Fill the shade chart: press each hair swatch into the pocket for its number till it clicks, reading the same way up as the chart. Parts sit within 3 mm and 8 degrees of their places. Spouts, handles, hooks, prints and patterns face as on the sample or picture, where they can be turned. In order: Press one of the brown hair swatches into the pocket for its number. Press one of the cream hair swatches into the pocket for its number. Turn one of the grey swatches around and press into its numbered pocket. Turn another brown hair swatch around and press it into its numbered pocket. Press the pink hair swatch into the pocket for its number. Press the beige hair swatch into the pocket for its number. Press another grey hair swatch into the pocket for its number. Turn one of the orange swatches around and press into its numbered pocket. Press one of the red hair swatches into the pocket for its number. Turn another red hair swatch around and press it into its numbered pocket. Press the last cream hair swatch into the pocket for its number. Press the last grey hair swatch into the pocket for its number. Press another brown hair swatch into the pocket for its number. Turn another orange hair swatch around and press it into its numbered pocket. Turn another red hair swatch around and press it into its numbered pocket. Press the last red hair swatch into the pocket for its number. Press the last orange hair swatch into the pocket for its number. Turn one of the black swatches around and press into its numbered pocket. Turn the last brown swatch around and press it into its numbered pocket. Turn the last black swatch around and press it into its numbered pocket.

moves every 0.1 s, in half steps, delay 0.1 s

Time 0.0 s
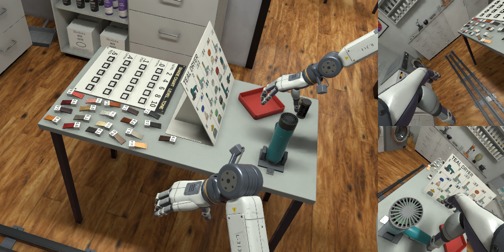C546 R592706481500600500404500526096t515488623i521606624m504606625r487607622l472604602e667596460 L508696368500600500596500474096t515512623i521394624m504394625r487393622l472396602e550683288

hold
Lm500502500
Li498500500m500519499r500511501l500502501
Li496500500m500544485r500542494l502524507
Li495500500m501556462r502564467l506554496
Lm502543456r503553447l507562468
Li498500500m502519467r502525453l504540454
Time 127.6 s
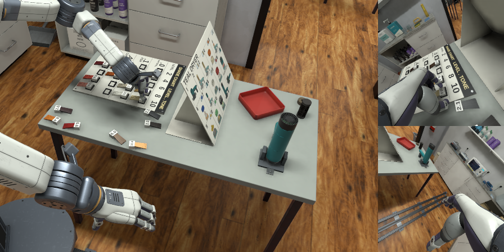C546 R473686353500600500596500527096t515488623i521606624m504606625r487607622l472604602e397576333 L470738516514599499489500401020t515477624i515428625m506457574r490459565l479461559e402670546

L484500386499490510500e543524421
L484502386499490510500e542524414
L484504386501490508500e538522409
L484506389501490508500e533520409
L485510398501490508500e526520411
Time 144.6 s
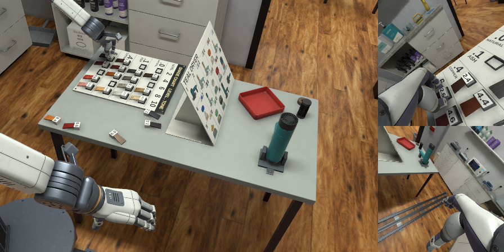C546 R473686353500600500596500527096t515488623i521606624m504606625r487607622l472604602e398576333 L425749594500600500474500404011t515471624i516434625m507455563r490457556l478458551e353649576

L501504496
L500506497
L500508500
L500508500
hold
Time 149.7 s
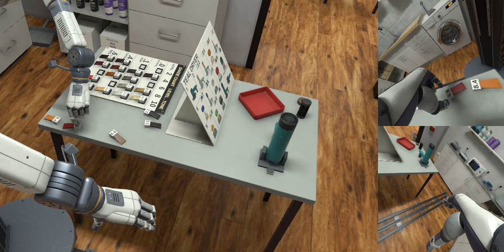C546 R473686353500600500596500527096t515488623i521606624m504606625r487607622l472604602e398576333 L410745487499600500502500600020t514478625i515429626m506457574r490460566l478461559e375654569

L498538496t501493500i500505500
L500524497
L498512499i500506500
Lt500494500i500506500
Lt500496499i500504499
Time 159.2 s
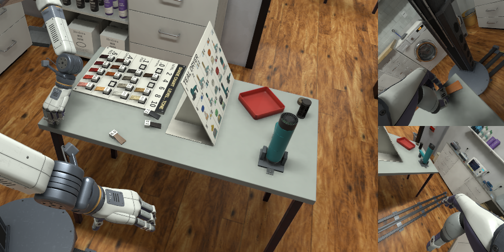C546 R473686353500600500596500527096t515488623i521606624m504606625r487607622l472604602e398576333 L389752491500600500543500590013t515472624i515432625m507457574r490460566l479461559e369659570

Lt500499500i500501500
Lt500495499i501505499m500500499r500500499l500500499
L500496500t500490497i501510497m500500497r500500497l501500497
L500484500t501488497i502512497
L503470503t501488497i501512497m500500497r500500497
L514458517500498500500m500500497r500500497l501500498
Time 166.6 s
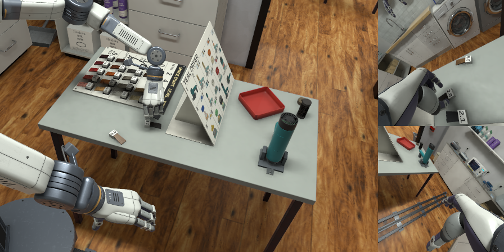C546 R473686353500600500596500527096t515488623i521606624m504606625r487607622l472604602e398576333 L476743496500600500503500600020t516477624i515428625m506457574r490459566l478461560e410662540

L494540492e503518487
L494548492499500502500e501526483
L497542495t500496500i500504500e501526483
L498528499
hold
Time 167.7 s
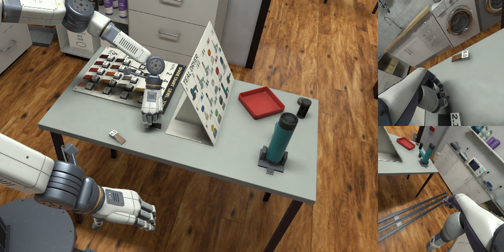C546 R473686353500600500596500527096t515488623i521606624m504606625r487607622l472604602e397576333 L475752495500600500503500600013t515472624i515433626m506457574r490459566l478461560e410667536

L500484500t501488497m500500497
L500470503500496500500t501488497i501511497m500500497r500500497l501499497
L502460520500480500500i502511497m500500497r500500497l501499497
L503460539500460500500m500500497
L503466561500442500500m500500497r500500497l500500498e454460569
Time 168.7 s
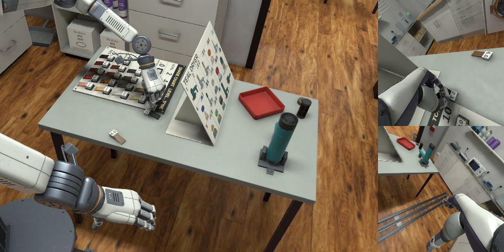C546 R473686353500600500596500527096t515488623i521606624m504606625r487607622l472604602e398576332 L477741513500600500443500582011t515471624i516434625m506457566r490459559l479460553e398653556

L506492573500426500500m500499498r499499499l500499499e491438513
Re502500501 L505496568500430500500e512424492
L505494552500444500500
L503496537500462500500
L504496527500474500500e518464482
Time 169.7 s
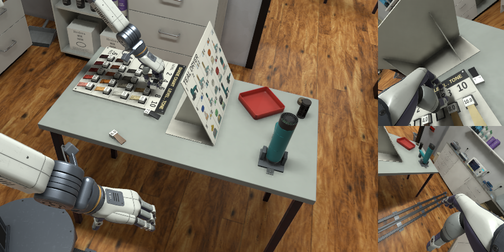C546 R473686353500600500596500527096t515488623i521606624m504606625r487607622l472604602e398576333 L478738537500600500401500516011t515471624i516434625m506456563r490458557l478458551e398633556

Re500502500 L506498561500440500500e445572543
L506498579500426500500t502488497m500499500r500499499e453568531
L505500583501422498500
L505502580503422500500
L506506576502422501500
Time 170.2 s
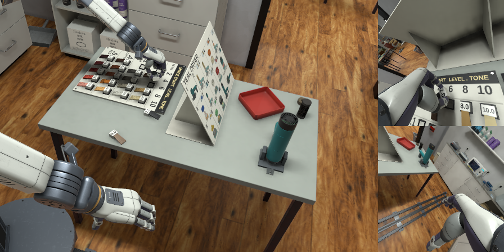C546 R473686353500600500596500527096t515488623i521606624m504606625r487607622l472604602e398576332 L479738554500600500409500460012t516471624i516434625m506455563r490457556l478458551e388648563

L507508575500422500500e528516479
L507512575500424500500e533518473
L507514569500430500500e537522469
L505518562502436501500e540526463
L505522549502450501500e538526462
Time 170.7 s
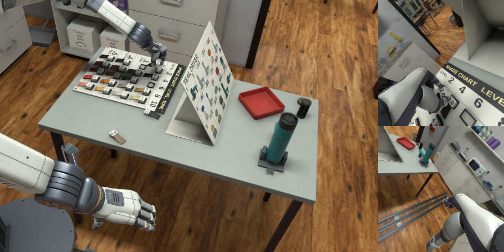C546 R473686353500600500596500527096t515488623i521606624m504606625r487607622l472604602e398576333 L481740571500600499447499416012t516471624i516434625m506455563r490457556l478458551e395652559

L503524537502462501500
L502522523501478498500
L502518510501490498500
L502510504
hold
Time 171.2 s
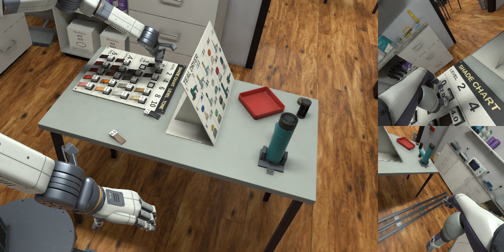C546 R473686353500600500596500527096t515488623i521606624m504606625r487607622l472604602e398576333 L482746579500600500473500404012t516471624i516434625m506455563r490457556l478458551e401658552

hold
L499508502
L499514502t502485496i502515496
L500516500t502484495
L504510498i502516495
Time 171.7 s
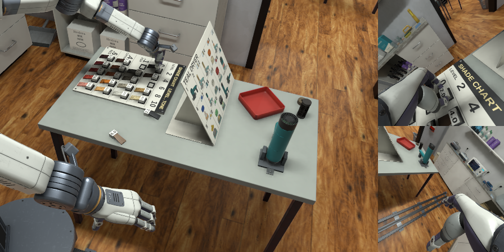C546 R473686353500600500596500527096t515488623i521606624m504606625r487607622l472604602e398576333 L482748579500600500473500404011t516471624i516434625m506455563r490457556l478458551e402660550

L503506497
L501504496
L500504494
L500504494
L498506499
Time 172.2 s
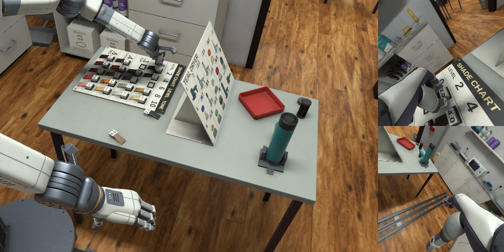C546 R473686353500600500596500527096t515488623i521606624m504606625r487607622l472604602e398576333 L482749579500600500473500404011t516470624i515434625m506455563r490457556l478458551e402660550

L499508502
hold
hold
hold
hold
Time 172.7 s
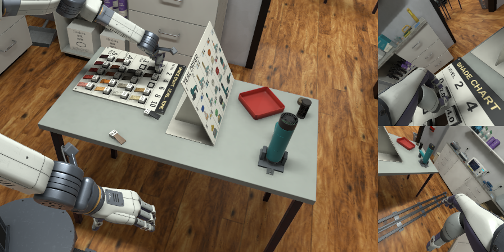C546 R473686353500600500596500527096t515488623i521606624m504606625r487607622l472604602e398576333 L482750579500600500473500404011t516470624i515434625m506455563r490457556l478458551e402661549

L500514500t502478492i504523492
L498524499t502476491i504524491
L497528500499500502500
L497532500i503525491
hold
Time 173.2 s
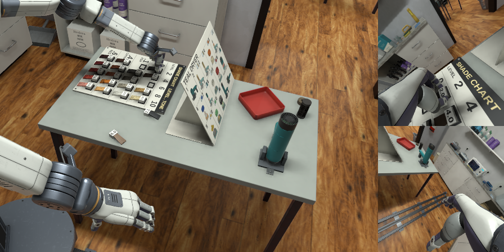C546 R472686352500600500596500527096t515488623i521606624m504606625r487607622l472604602e398576333 L482751579501600500473501404010t516470623i515434625m506455563r490457556l478458551e402662549

hold
L497516500t501482494i503519494
L499504502t500494499i501506499
L499500502t500501500i500499500
L500498500t500503500i500497500
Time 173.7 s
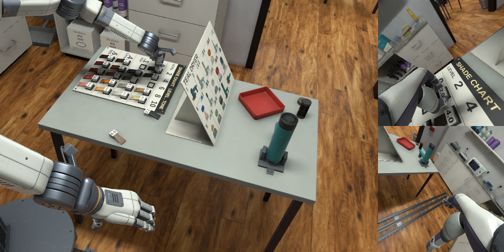C546 R473686353500600500596500527096t515488623i521606624m504606625r487607622l472604602e398576333 L482751579500600500473500404012t515471624i515434625m506455563r490457556l478458551e402662549

L500486500t500503500i500497500
L497474497500502500500i500498500
L493464484500520500500e476462535
L486466461500540500500t500503500m500501504r500501504l500500502e463452547
L478472442500560500500i500499500m500502507l500501503e449452554
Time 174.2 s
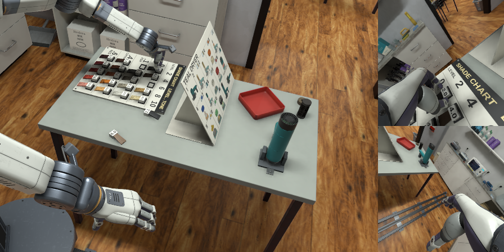C546 R473686353500600500596500527096t515488623i521606624m504606625r487607622l472604602e398576333 L481746576500600500465500406016t515474624i515430625m506455563r490457556l478458551e400658552

L473478430500572500500m500502507r500502507l501502506e443462551
L473484424498578499500t500502501m500501507l501502505e443470546
L473486421497580500500m500500505r500499503l500500503e450474537
L473490421499578502500m500500502r500500502l500500502e458476527
L473490424500578500500m500499502r500500502l500500502e466478521
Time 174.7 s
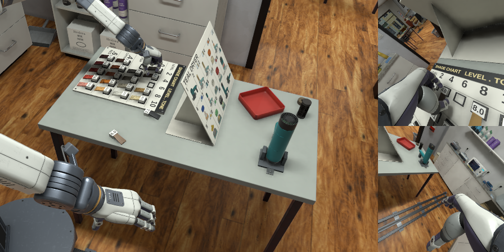C546 R473686353500600500596500527096t515488623i521606624m504606625r487607622l472604602e397576332 L474741558500600500417500445019t515477624i515429625m506457573r490459563l478460557e387649564

L473492424498578499500r500501503
L474494425497578500500i500500501r500501501e476488513
L474496425499576502500r500501501e485494508
L476496430499574502500e490494505
L476496435500566500500
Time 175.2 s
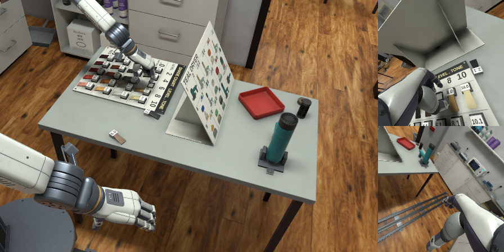C546 R473686353500600500596500527096t515488623i521606624m504606625r487607622l472604602e398576332 L468739539499600500400499509020t515478625i515429626m507456574r490460566l478461559e381645568

L481496442498560499500e512486495
L481498442500558500500e501512498
L481498439500564500500e487548502
L475498434499572502500
L473498427497578500500
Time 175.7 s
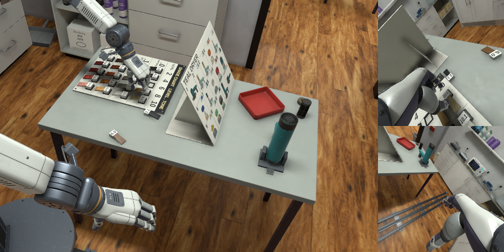C546 R473686353500600500596500527096t515488623i521606624m504606625r487607622l472604602e398576333 L462738524499600501420499559020t515478625i515429626m507456574r490460566l478461559e380647568

L473498424498578499500
L474500423498578499500
L474500423500580500500e543524471
L473502421500580500500e555518463
L473504424500578500500e556516459
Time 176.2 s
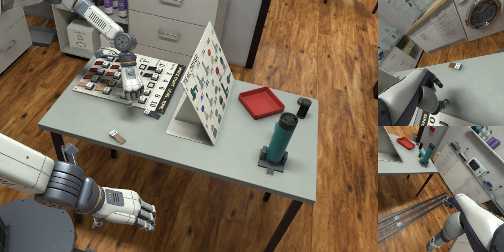C546 R473686353500600500596500527096t515488623i521606624m504606625r487607622l472604602e398576333 L456738505500600500475500597020t515478625i515429626m507456574r490460566l478461559e385657564

L474506423500580500500e560516451
L474506425500578500500e561516447
L476506430500572500500e558514444
L480510438500562500500e551514446
L483512452500550500500e539512454
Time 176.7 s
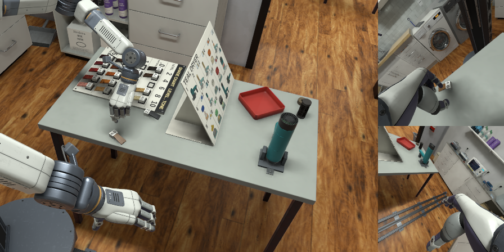C546 R473686353500600500596500527096t515488623i521606624m504606625r487607622l472604602e398576333 L449739486500600500539500592020t515478625i515429626m507456574r490460566l478461559e400661552

L486514464500538500500e530514462
L493512478500524500500e521508473
L495512488500512500500
L498508496
L498504499500502500500
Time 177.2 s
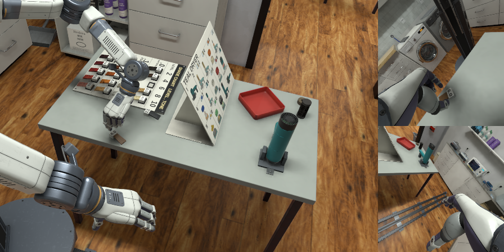C546 R473686353500600500596500527096t515488623i521606624m504606625r487607622l472604602e398576333 L447742479500600500561500580020t515478625i515429626m507456574r490460566l478461559e407663543

hold
hold
hold
L496520499
L490540497
L490550497
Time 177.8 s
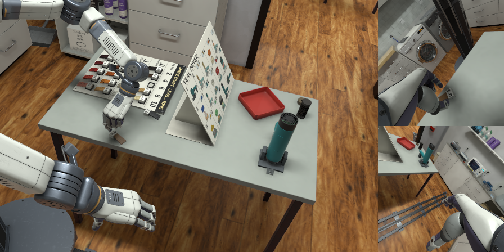C546 R473686353500600500596500527096t515488623i521606624m504606625r487607622l472604602e398576333 L446744479500600500561500579020t515478625i515429626m507456574r490460566l478461559e407664543

L494542498t500494500i500508500
L498526499
L500512500t500494500i500508499
L500504500500500500500t500499500
L500502500t500495499i501508498m500500499r500500499
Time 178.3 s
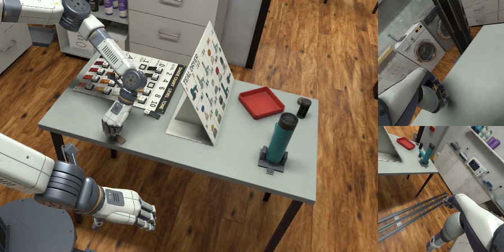C546 R473686353500600500596500527096t515488623i521606624m504606625r487607622l472604602e398576333 L445752479500600500561500579013t515474625i515435626m507456574r490460566l478461559e406669541

Lt501489497i502512497m500500497r500500497l501500498
Lt501486496i502515496
Lt501486496m500500497r500500497l501500497
L500498500m500500497r500500497
L500484500m500500497r500500497l500500498e505484504
L502470504500498500500t501487497m500500497r500500497l500500498
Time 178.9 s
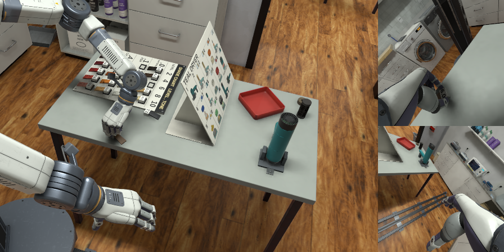C546 R473686353500600500596500527096t515488623i521606624m504606625r487607622l472604602e398576333 L445752479500600500561500579012t515473624i515436626m507456570r490460562l479460556e406669541

L507460516500480500500
L511462530500460500500m500500497r500499497l500499498
L518468544500440500500
L520476554500428500500m500500497r500499498l500499498e448478561
L522482558499422502500e444476560
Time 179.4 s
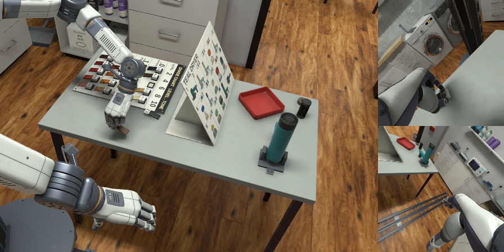C546 R473686353500600500596500527096t515488623i521606624m504606625r487607622l472604602e398576332 L447744484500600500540500591012t515473624i515436626m507456566r490460558l479460553e401664549

L522484558500420500500m500500497r500499498l500499498e442474556
L522488558500420500500e443478548
L523488556500422500500e449472541
L524490558500422500500m500499500r499498499e457468535
L523492556500422500500e464458530
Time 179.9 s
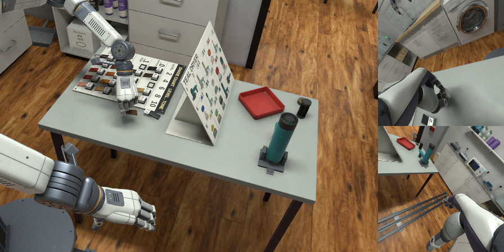C546 R473686353500600500596500527096t515488623i521606624m504606625r487607622l472604602e398576332 L453740498499600500473500596012t515473624i515436626m507456563r490459556l478458551e388658562

L520496554500426500500
L521494549500430500500
L519496548500432500500e482484511
L519496545500434500500e468522512
L519498548500432500500e460540513
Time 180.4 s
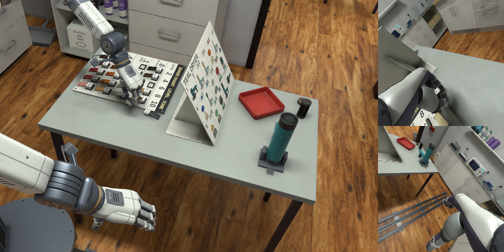C546 R473686353500600500596500527096t515488623i521606624m504606625r487607622l472604602e398576333 L458739512499600500422500562012t515473624i515436626m507455563r490457556l478458551e382649567

L521498555501426498500e467540508
L523498556501424498500e479532503
L526498559501420498500
L526500559500420500500
L524502558500420500500
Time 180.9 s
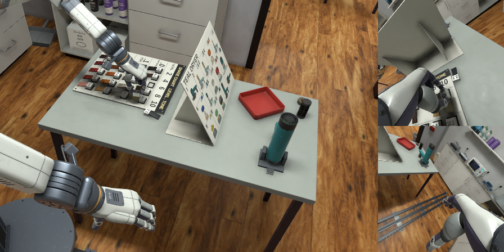C546 R473686353500600500596500527096t515488623i521606624m504606625r487607622l472604602e398576333 L463738525500600499400500505012t515473624i515436626m507455563r490457556l478458551e375658569

L523504559502420501500
L523506556502420501500e534518479
L523508556502420501500e539516476
L523510556503420500500e547518469
L524512555502422501500
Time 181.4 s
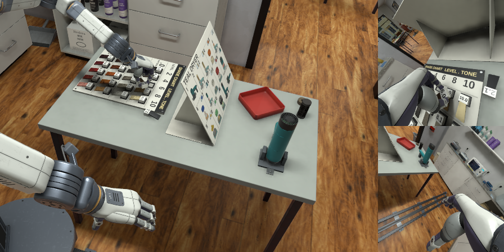C546 R473686353500600500596500527096t515488623i521606624m504606625r487607622l472604602e398576333 L470739541500600499425499434012t515473624i515436626m507455563r490457556l478458551e383665563

L521516549500430500500
L516520543500440500500
L513522534502452501500
L510522525502466501500
L505520512502482501500
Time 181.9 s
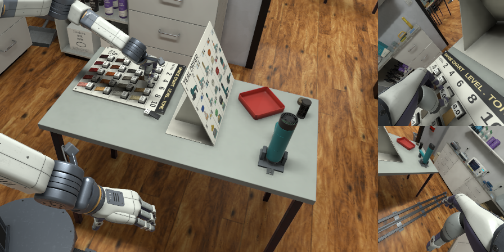C546 R473686353500600500596500527096t515488623i521606624m504606625r487607622l472604602e398576333 L474744552499600499468499405012t515473624i515436626m507455563r490457556l478458551e392670555

L502514504501492498500
L502506501
L500502500
hold
hold
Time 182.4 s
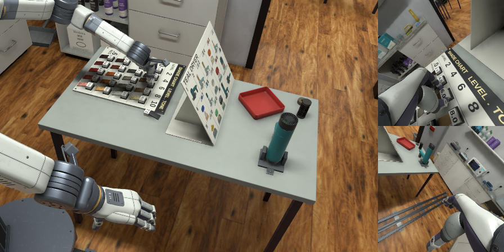C546 R473686353500600500596500527096t515488623i521606624m504606625r487607622l472604602e398576333 L474746553500600500474500403012t515473624i515436626m507455563r490457556l478458551e393671554

L500506503500498500500
L499512504t501483495i503517494
L503514503500498500500t501482495
L506512500i503518494
L503508497i503517494
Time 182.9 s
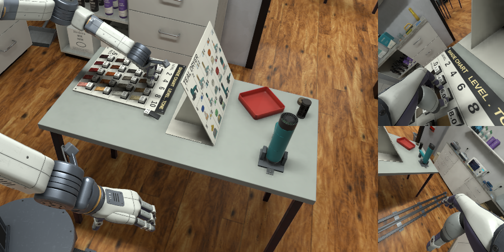C546 R473686353500600500596500527096t515488623i521606624m504606625r487607622l472604602e398576333 L475748554500600500475500403012t515473624i515437626m507455563r490457556l478458551e393672553

L501504496
L500502494
L501502496
L498506499
L500508500
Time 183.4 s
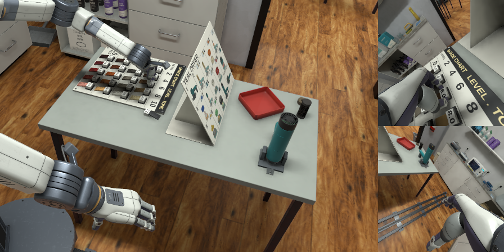C546 R473686353500600500596500527096t515488623i521606624m504606625r487607622l472604602e398576333 L475749553500600500475500403012t515472624i515436626m507455563r490457556l478458551e393673552

hold
L500504500
Le504494501
hold
hold
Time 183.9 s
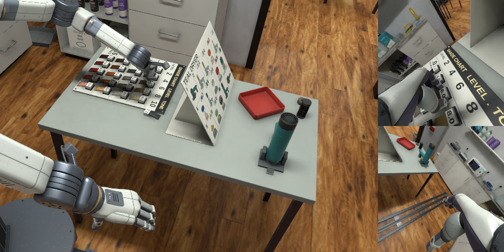C546 R473686353500600500596500527096t515488623i521606624m504606625r487607622l472604602e398576333 L475750553500600500475500403012t515472624i516436626m507455563r490457556l478458551e393673552

hold
L500514500t504476492i504524491
L500522500t504474491i504526490
L498526499
L498528499
hold
